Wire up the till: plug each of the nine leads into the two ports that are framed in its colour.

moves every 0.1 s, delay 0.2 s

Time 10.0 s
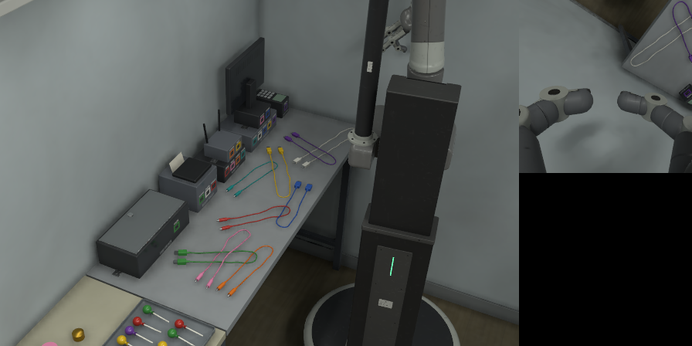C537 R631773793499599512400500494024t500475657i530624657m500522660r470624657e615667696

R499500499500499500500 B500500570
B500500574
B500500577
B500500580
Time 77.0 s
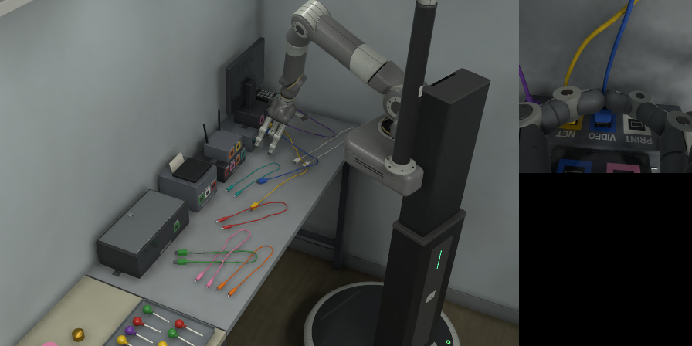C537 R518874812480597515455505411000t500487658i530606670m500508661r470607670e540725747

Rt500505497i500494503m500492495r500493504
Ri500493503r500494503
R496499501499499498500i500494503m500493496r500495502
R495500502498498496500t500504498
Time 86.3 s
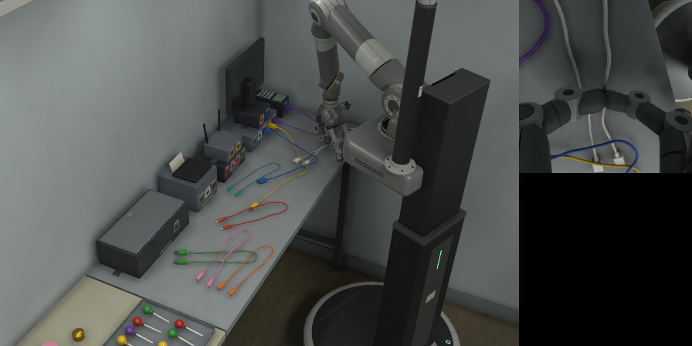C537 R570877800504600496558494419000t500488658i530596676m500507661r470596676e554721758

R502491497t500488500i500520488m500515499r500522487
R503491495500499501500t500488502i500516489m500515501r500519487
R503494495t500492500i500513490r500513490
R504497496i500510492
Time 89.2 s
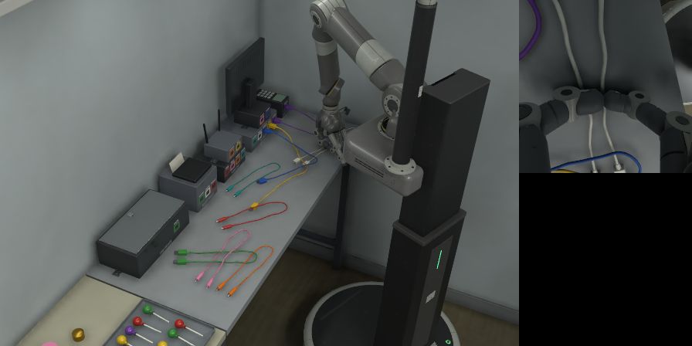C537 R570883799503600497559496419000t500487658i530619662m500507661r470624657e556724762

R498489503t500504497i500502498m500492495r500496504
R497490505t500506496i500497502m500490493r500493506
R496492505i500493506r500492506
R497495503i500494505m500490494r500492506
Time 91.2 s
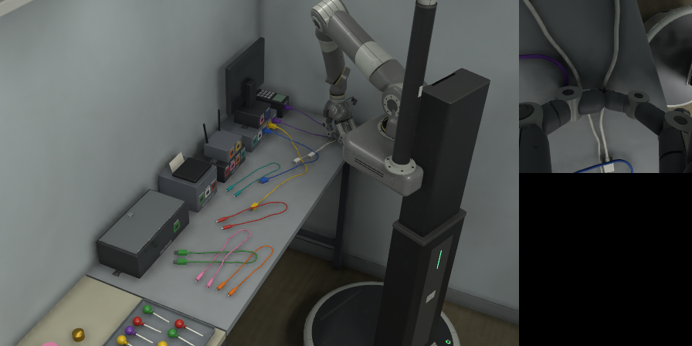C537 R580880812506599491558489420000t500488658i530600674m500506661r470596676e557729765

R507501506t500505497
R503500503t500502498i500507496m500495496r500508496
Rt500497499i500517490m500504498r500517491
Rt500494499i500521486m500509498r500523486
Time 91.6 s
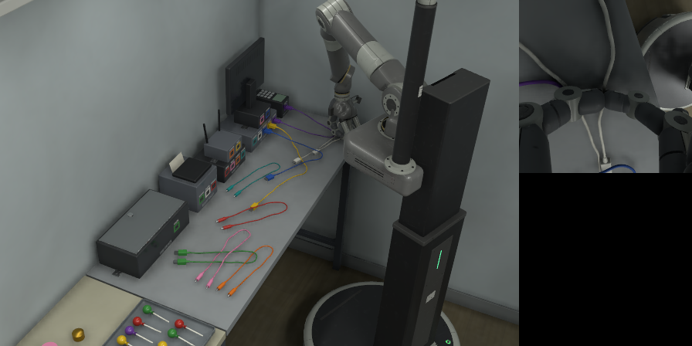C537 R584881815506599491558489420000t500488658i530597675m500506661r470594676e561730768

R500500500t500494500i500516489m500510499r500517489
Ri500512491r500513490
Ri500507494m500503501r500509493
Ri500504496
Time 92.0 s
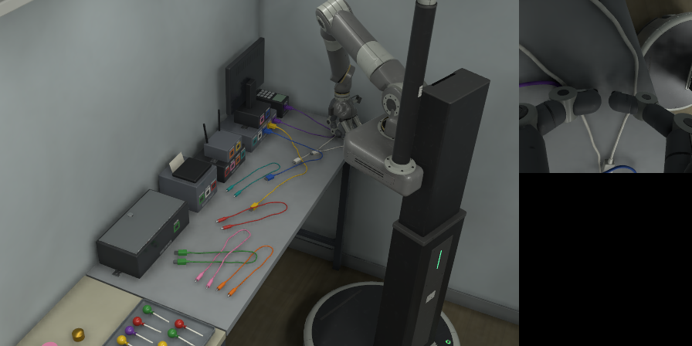C537 R584880816506599491558489420009t500483658i530619662m500515659r470618663e561730768

Ri500502498
hold
hold
R500497500t500494500m500506500
R499493499
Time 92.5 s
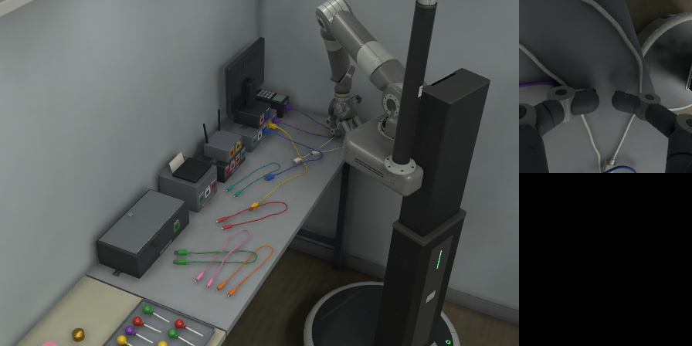C537 R584880816506599492558490420012t500481658i530625657m500517660r470625657e561730768

R496485496500501500500
R493477492499503501500
R486472485499505503500
R480473478498507504500
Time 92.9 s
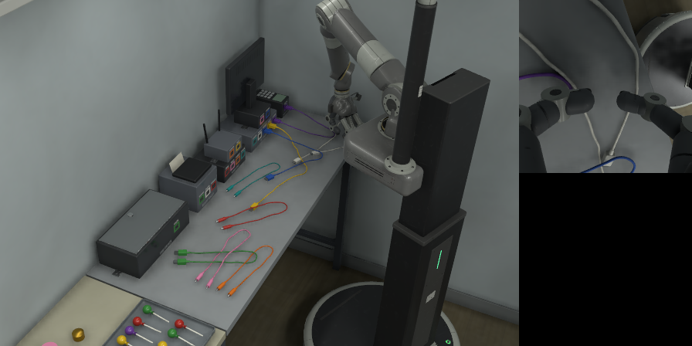C537 R583876815506599491558490419023t500476658i530625657m500522660r470625657e561727767

R473483472498508505500
R470495468498509505500
R471508468498509505500
R475516473498508505500
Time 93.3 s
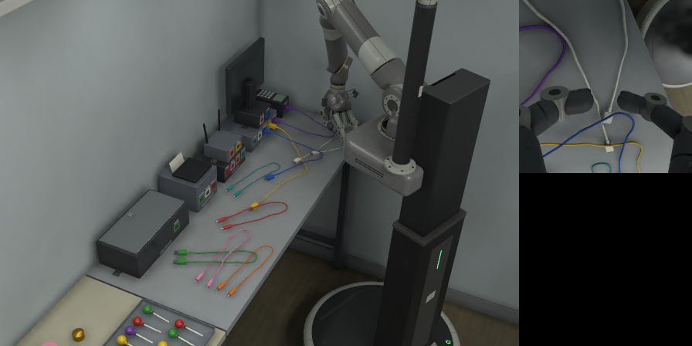C537 R573867804498599489549492413024t500476658i530625657m500522660r470625657e560716760

R482516480499506504500
R489512488499504503500
R495506494
hold
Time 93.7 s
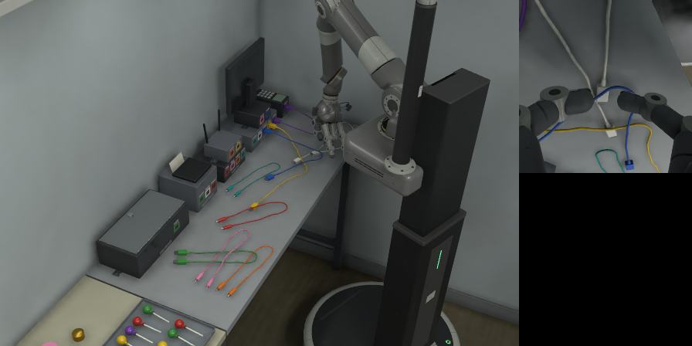C537 R563872794491599488539493408024t500476658i530625657m500522660r470625657e559715758

hold
R500504501502500499500t500505500m500495500
R500509501504500497500t500506500
R500514500506501496500m500495500
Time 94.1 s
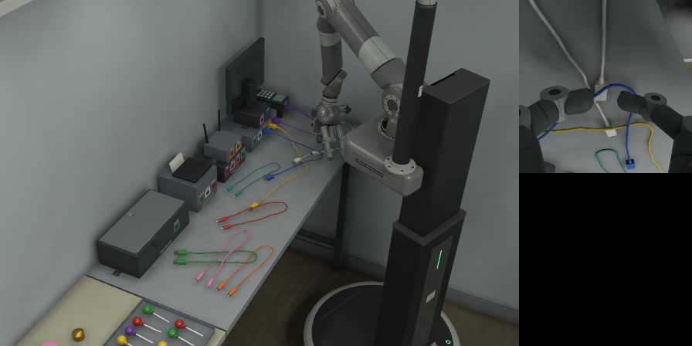C537 R562873793490599488538493408024t500476658i530625657m500522660r470625657e559716759

R501516501507502495500t500501500i500499501m500498499r500499501
R502515501505501496500t500501500i500500501m500498500r500499500
R501512500503500498500t500499500m500497499
R501509500t500502499i500495504m500494498r500498502
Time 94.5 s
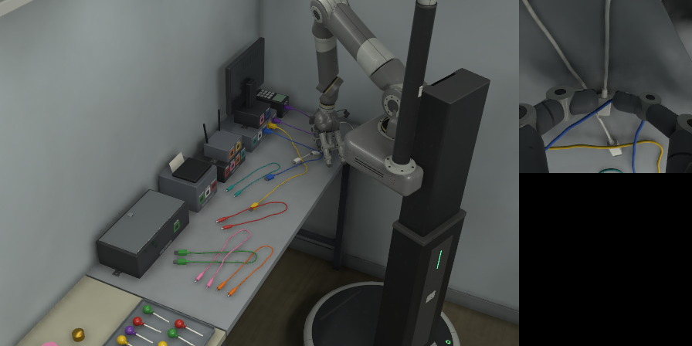C537 R562880794496600497537498407014t500480658i530624657m500517660r470625657e556719758

R501506500t500501500i500499500m500499500r500503497
Ri500501499m500502501
Rr500505496
hold
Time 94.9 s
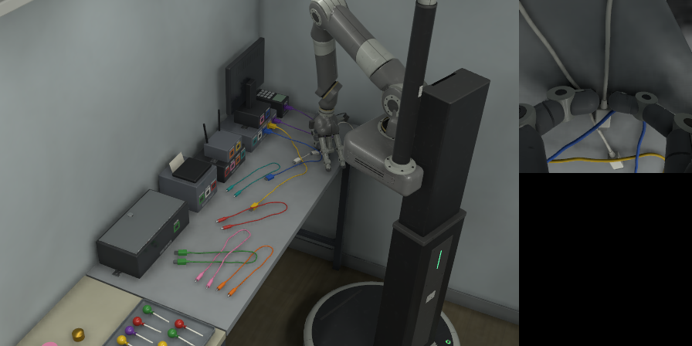C537 R563883794497600499537500407009t500482657i530622659m500514659r470621661e555722760

Rt500504501m500496501
Rm500495500r500501499
Rt500505501m500495500
Rt500504500m500494499
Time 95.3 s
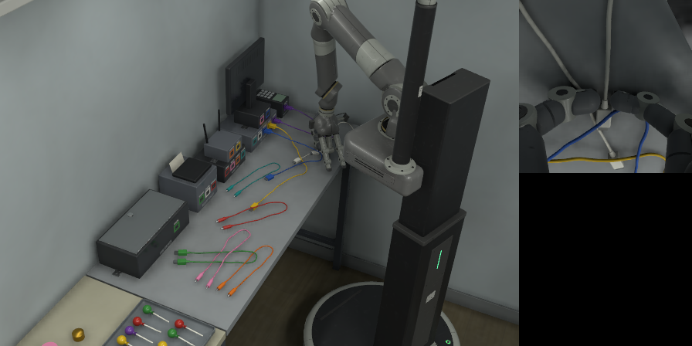C537 R562883794497600499537500407008t500483658i530624657m500514661r470625657e555722760

Rt500504500m500495500
Rt500504500m500495500
R501501499t500501500m500499500
R506501501t500501499i500499501m500496498r500499501
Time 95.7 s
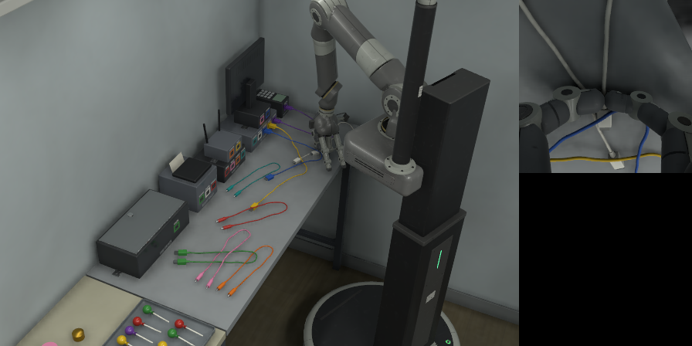C537 R563883794497600499537500407000t500487658i530624657m500508660r470625657e555722760

R513500504t500503498i500494505m500494496r500495504
R519499507i500493506r500493506
R520498508i500492506r500492506
R513493505i500492506r500492506
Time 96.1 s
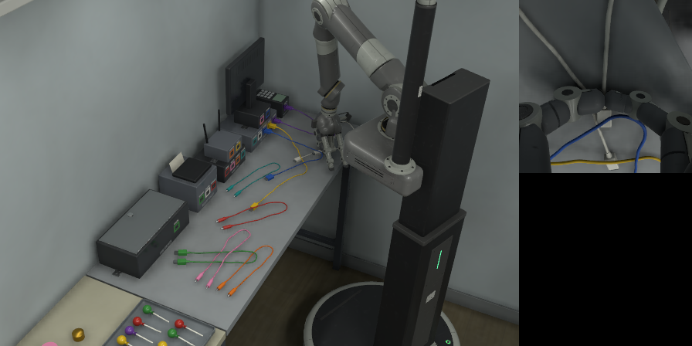C537 R566883795497600499537500407000t500487658i530621660m500508660r470622660e557722761

R506489502i500492506r500493505
R501487500i500493505r500493505
R500489500t500504498i500493504m500493496r500493505
R500493500i500494503m500492496r500493504
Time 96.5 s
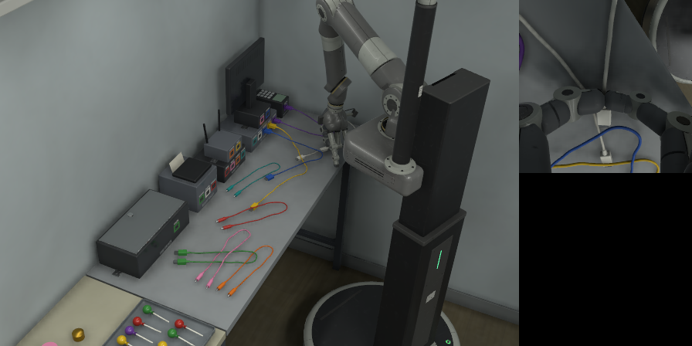C537 R571879797497600499537500407000t500487658i530612667m500508660r470613666e560720762

Rt500505497i500493504m500492495r500494504
R500500500i500492504r500494503
Ri500492504r500494503
R500499501i500494503
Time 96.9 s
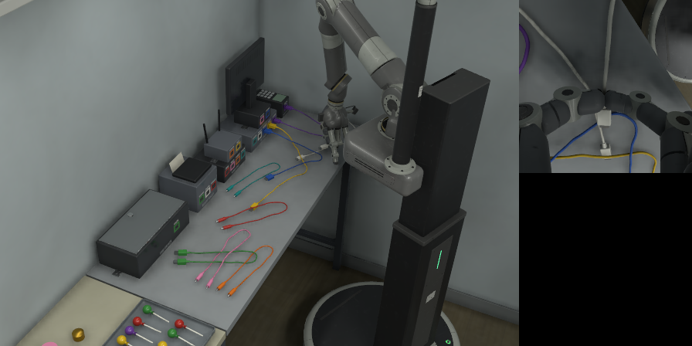C537 R571877797497600499537500407000t500487658i530603672m500508661r470605672e560717760

R500494502500500502500i500496502r500494503
R501488504499500504500e514489503
R502478507497500506500r500496502e520483502
R502469510496500508500
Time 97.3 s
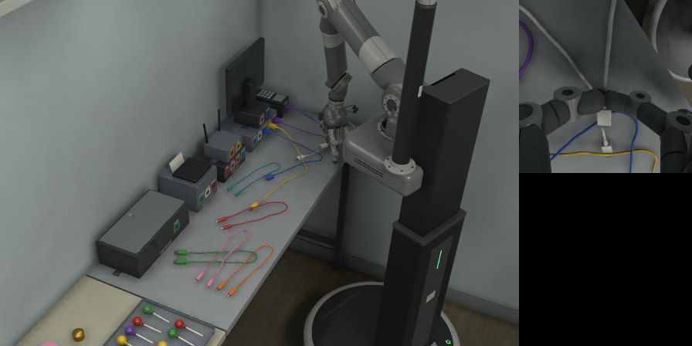C537 R571875798495600498537500407000t500487658i530596675m500508660r470598675e561716760

R502459514496501511500
R502453515496501512500
R502448515496502511500
R502445514496503510500
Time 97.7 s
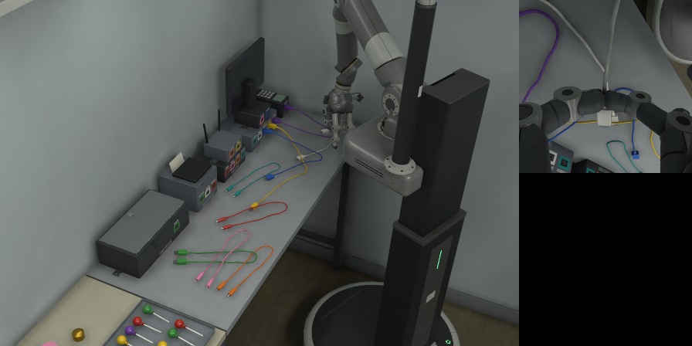C537 R571860802482598494536501407000t500487658i530595676m500508660r470595676e571707760

R501441514496505508500
R501439513497506507500
R501438513498506507500
R501438513498507507500
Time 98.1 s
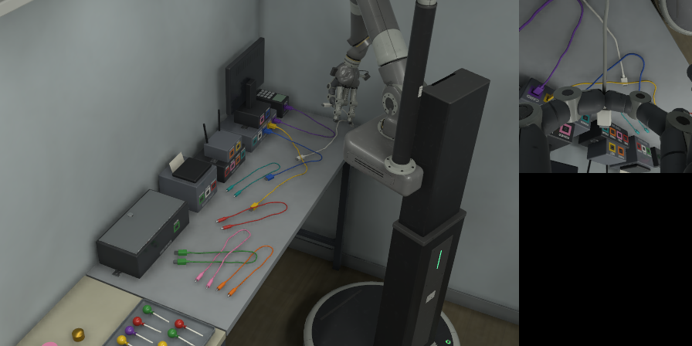C537 R572835808469594490530500405000t500487658i530595676m500508660r470595676e581695754

R502438513498507507500
R501438512498506506500
R500437511498506506500
R500437511498507506500
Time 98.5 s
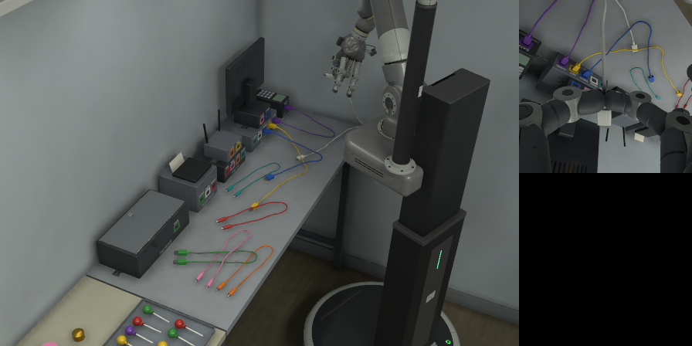C537 R572808814459591492520501402000t500487658i530595676m500508660r470595676e590684744

R501437509499507504500
R500437507499506503500
R499436505500505503500
R499437505500505502500
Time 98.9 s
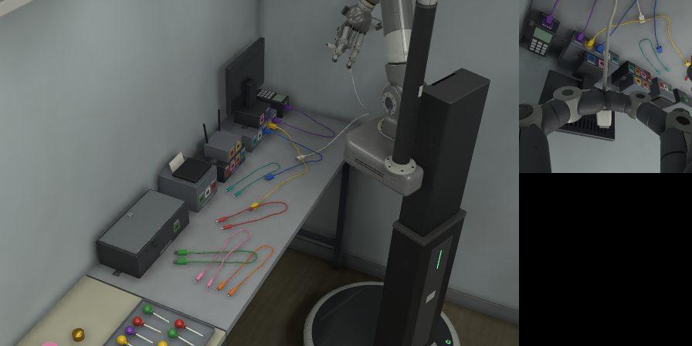C537 R573780818452588496510500400000t500487658i530595676m500508660r470595676e596677734

R500437504499505502500
R500437504499506502500
R500436505500506502500
R499437504500505502500
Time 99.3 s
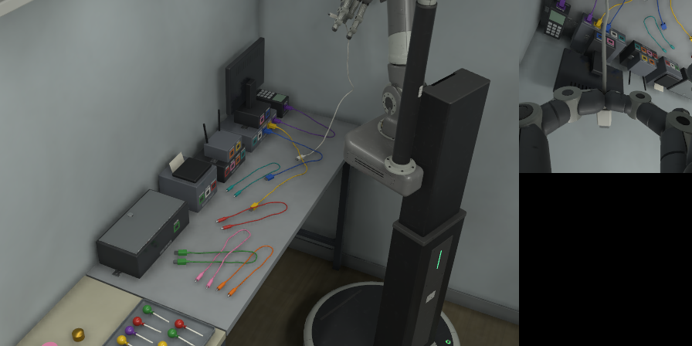C537 R573752820450586499502500400000t500487658i530595676m500508660r470595676e601672725

R498440501500504502500
R495444497500503502500
R489453487500499501500
R483464476500495501500
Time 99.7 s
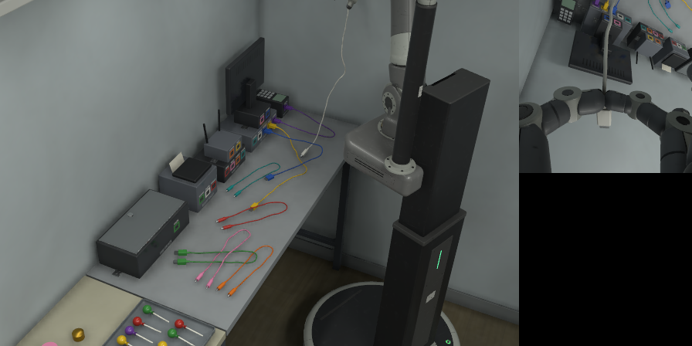C537 R572725821448585504494501400000t500487658i530595676m500508660r470595676e603671720

R476476464500490501500
R470485454499486501500
R468491449499485500500
R466492447500484500500
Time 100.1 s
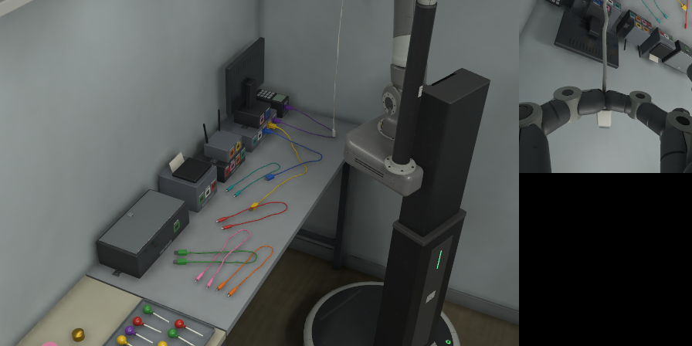C537 R564711808447585499504501400000t500487658i530595676m500508660r470595676e605669713

R466493447500483500500
R467493447499483500500
R468495446499485500500
R469496445499486500500
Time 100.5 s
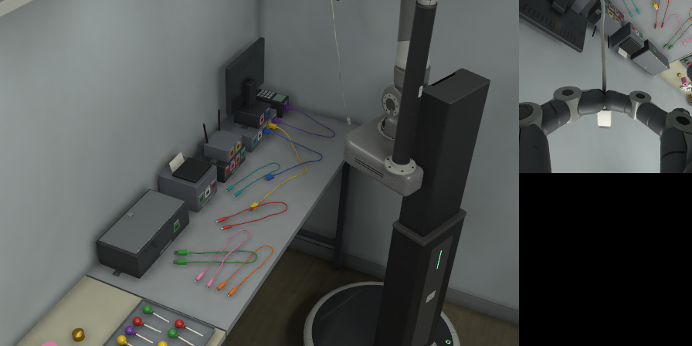C537 R550707785449585487527501404000t500487658i530595676m500508660r470595676e609667701

R471498444499487500500
R472500444499488500500
R472502443499488500500
R473502443499489500500
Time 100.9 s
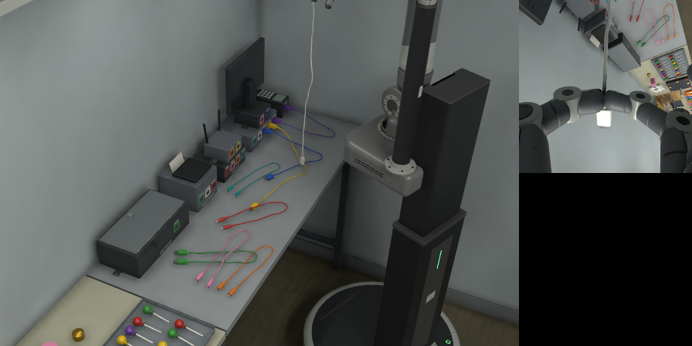C537 R536706761453585477546501411000t500487658i530595676m500508660r470595676e613666692

R474502443499489501500
R474502443499489501500
R474502443500489500500
R474502443500489500500
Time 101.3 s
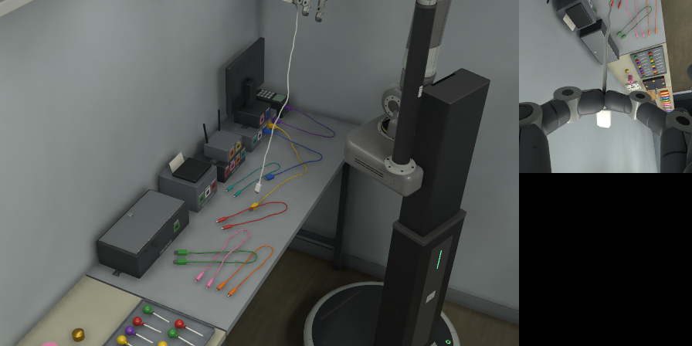C537 R524707735458585469560500420000t500487658i530595676m500508660r470595676e618667686

R474503443499489500500
R476505443499488500500
R479509443499485500500
R481513443499483501500
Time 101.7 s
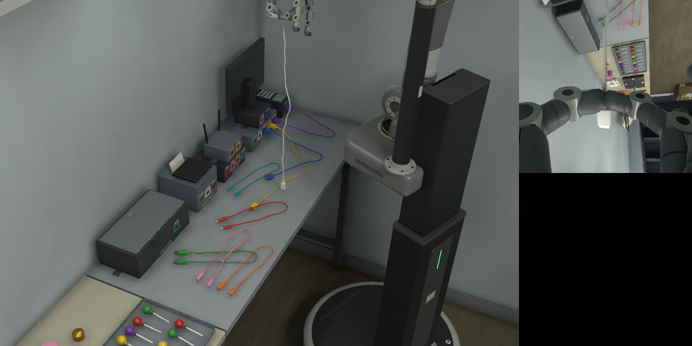C537 R513708710464585462572500431000t500487658i530595676m500508660r470595676e620667684

R483517443499481501500
R486520447500480500500
R490522461500482500500
R494522480500486500500
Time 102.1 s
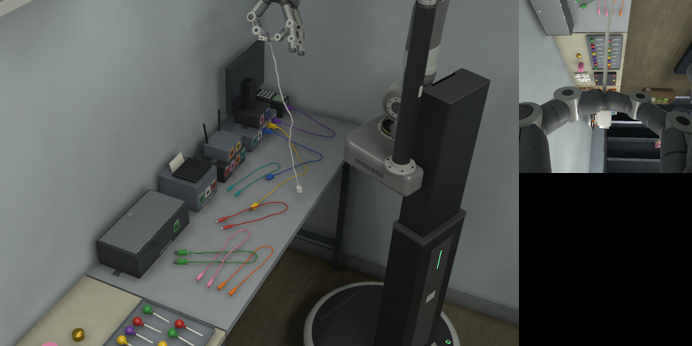C537 R505715684475585454588500453000t500487658i530595676m500508660r470595676e617666686

R500523506500492500500
R505523529
R509523546501501500500
R510524555501502500500
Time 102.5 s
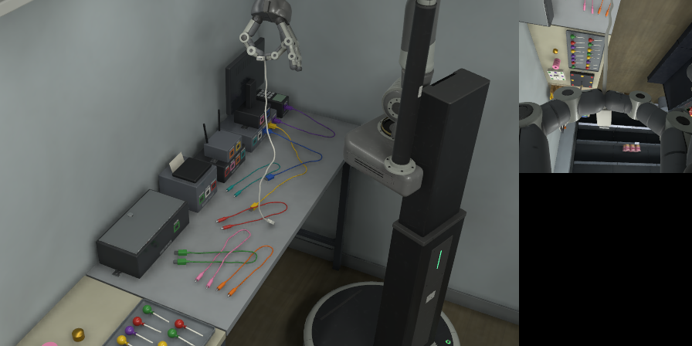C537 R504725680484586451595500469000t500487658i530595676m500508660r470595676e610666689

R510525557502504500500
R510525557502505499500
R511528554502507499500
R510532553503510499500
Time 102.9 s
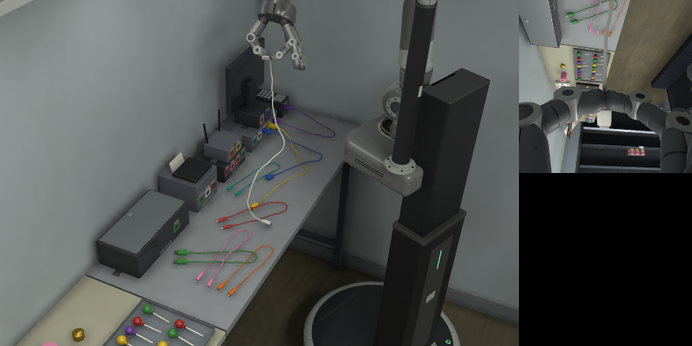C537 R508736703482586453594500465000t500487658i530595676m500508660r470595676e609666691

R510537550504514498500
R510539547504517498500
R509541546504518498500
R509542546504519498500
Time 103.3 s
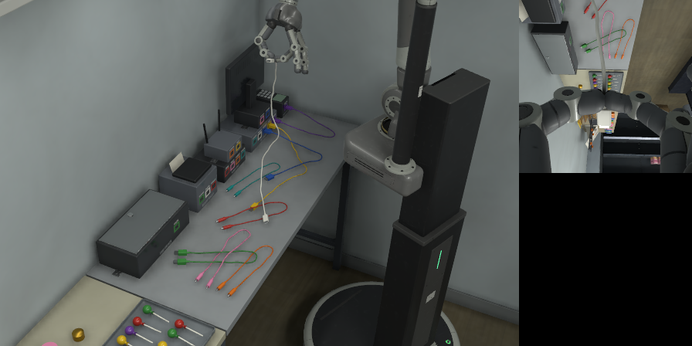C537 R512751726477588459587499450000t500487658i530595676m500508660r470595676e605666696

R508543545504519498500
R508544543504519497500
R507546541504520497500
R506548538504521497500
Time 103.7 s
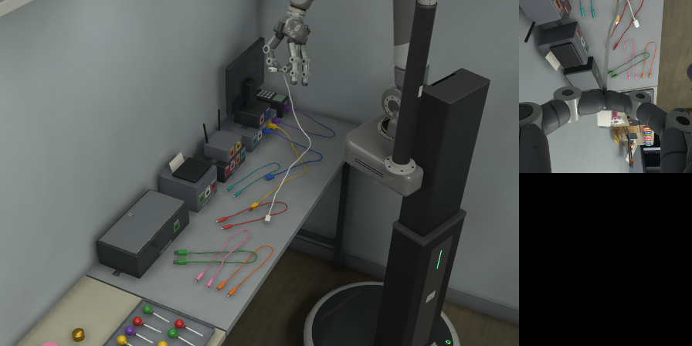C537 R516769746470590470570499428000t500487658i530595676m500508660r470595676e602667701

R506551534503522497500
R506553532503522497500
R505554531503521496500
R505554531502521496500
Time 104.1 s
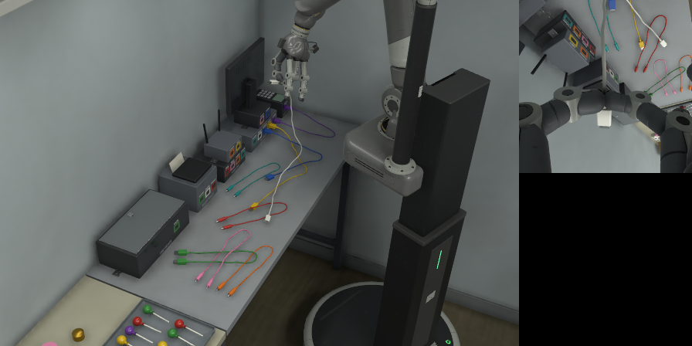C537 R519791762467593483545499411000t500487658i530595676m500508660r470595676e595669711

R504554530502522497500
R504554530503522496500
R503554529503521495500
R500555527502520495500
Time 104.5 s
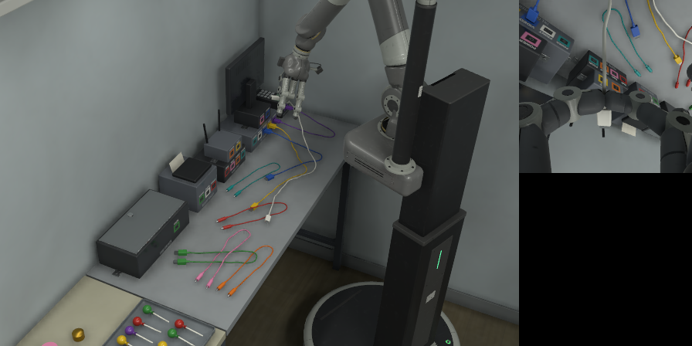C537 R522815776469595495514499401000t500487658i530595676m500508661r470595676e584676724

R499555524502520494500
R497555522503520492500
R496554520503519491500
R495550518502517492500
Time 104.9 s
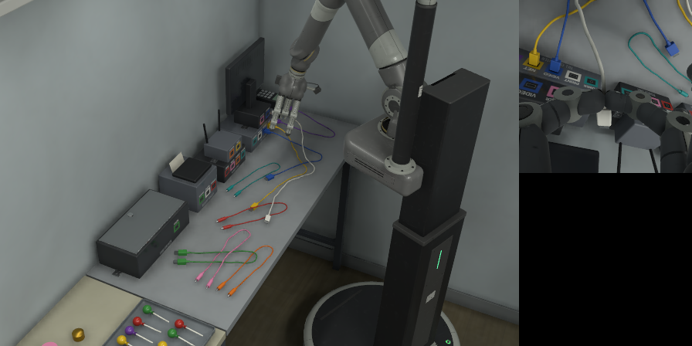C537 R523840788478597505485501401000t500487658i530595676m500508661r470595676e568688736

R496531511502511495500e472527503
R497510503e491509500
R499499500e499500499
Re500500499
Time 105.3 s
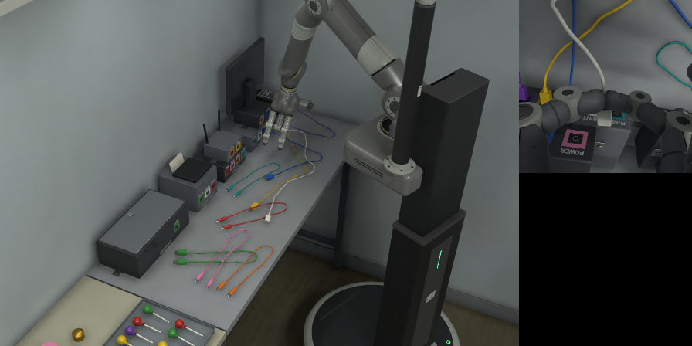C537 R522857795489599510466506406000t500487658i530595676m500508661r470595676e551704740

R498500499
hold
R500500500
R499510504500503499500
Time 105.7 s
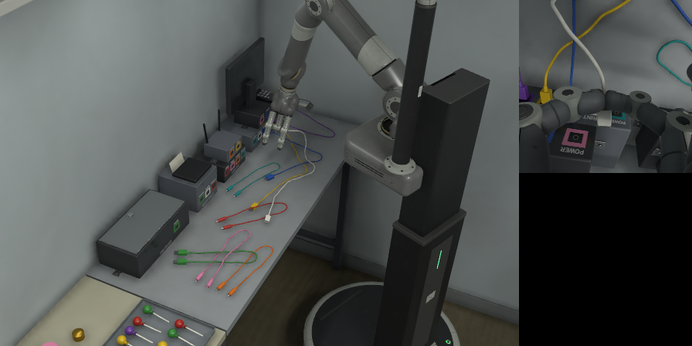C537 R522857794489599510466506406000t500487658i530595676m500508661r470595676e550704739

R495529511500508497500
R491538513500509496500
R490534511500506497500
R492522507500503498500
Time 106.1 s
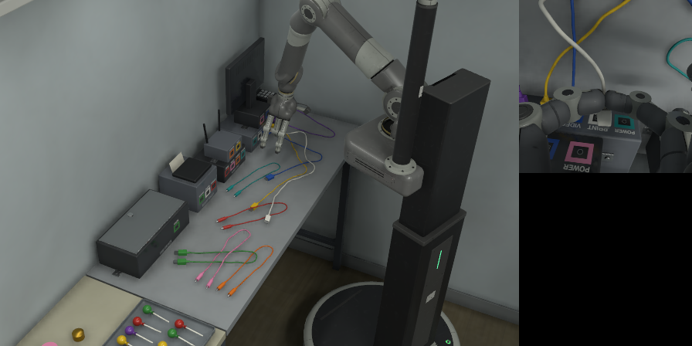C537 R521865797493599511459507409000t500487658i530595676m500508661r470595676e546710740

R495513504
R496507502
hold
hold
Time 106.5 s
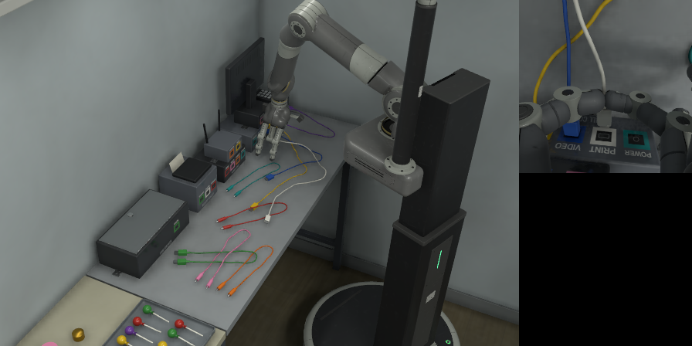C537 R518874800496599511455508411000t500487658i530595676m500508661r470595676e538722741

R500499500
hold
R499500501
R497500502
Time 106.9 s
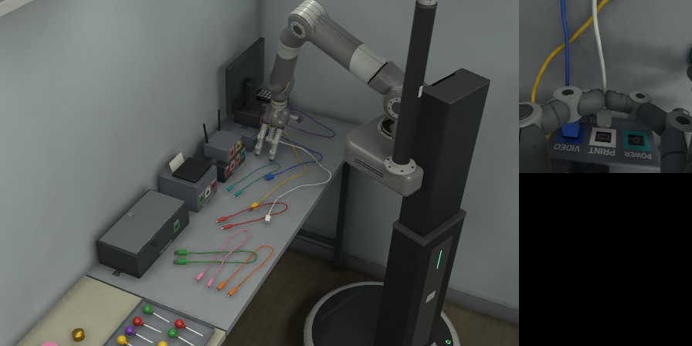C537 R517874800496599511456508411000t500487658i530595676m500508661r470595676e538723741

R495499503501501499500
R493499503501501498500
R493500503500500498500
R494500504500500499500
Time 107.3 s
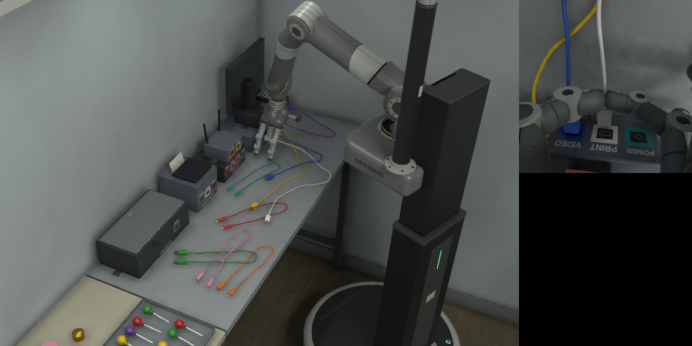C537 R516874801497599512455509411000t500487658i530595676m500508660r470595676e537724740

R495500503
R495500502
R496500502
R496499502
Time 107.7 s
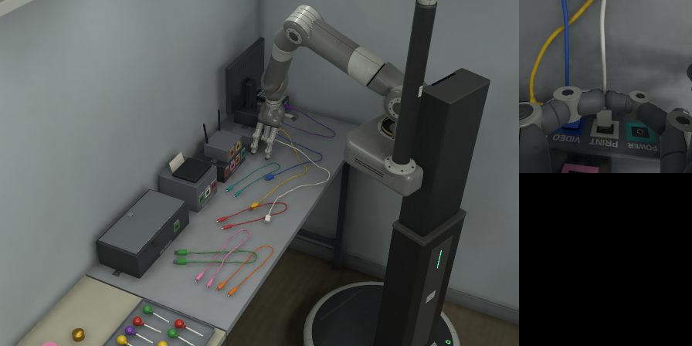C537 R513874802498599511455509411000t500487658i530595676m500508660r470595676e534726738

R495499501
hold
hold
hold
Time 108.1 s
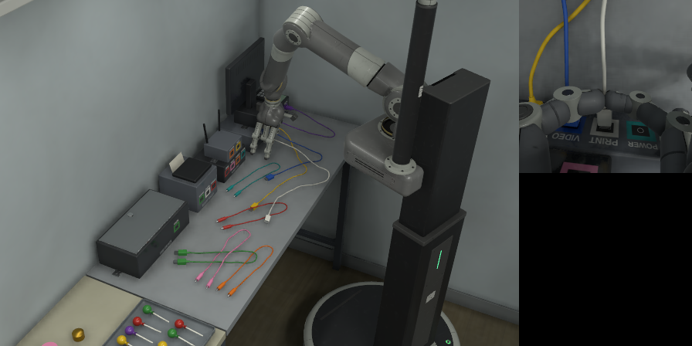C537 R513874803499599511455510411000t500487658i530595676m500508660r470595676e534727738

R496500501501499501500t500504498m500493496
R495500500501497502500t500503498
R493499501501496503500i500501500m500494497r500501499
R491498502502496503500i500503499r500503498
R489498503t500503498i500504498m500495497r500505498
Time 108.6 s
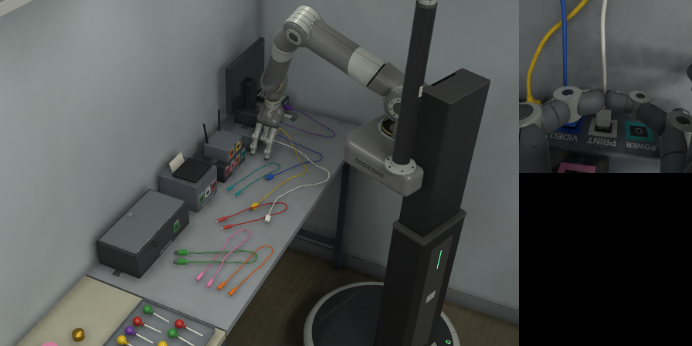C537 R512874802497599512457510410000t500487658i530595676m500508661r470595676e534726738

R487497504t500503498i500505498r500506497
R487498504500499501500i500505497r500505497
R488499503i500505497r500504498
Rr500504498
